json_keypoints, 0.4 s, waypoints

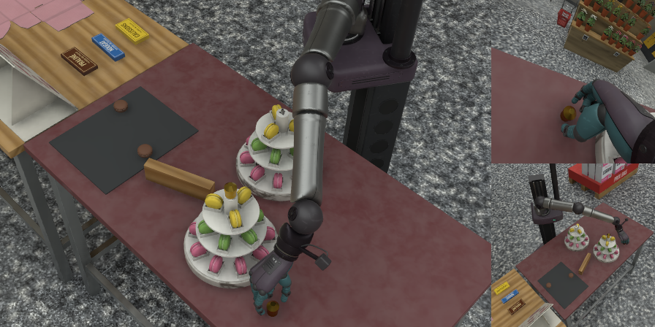R 423 700 35, -7 16 -99, 94 34 -1, 29, tips 15 16 124, 15 78 125, 7 43 74, -10 41 66, -21 39 60. Base. Camera 665 1454 1439, -15 -64 -75, -98 22 1
{"arm": {"points": [431.2, 681.4, 153.0, 400.2, 692.0, 34.9, 446.5, 708.9, 34.6], "thumb": [14.6, 16.2, 124.4], "index": [14.8, 77.9, 125.4], "middle": [6.6, 43.0, 74.2], "ring": [-10.0, 40.7, 65.8], "little": [-21.2, 39.4, 59.6]}, "base": [0.0, 0.0, 0.000]}

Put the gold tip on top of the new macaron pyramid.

{"arm": {"points": [430.8, 681.0, 144.6, 400.0, 691.8, 26.5, 446.4, 708.8, 26.3], "thumb": [14.6, 15.7, 124.4], "index": [14.8, 77.2, 125.4], "middle": [6.6, 43.3, 73.4], "ring": [-10.0, 40.7, 65.9], "little": [-20.9, 39.4, 59.6]}, "base": [0.1, -0.1, 0.000]}
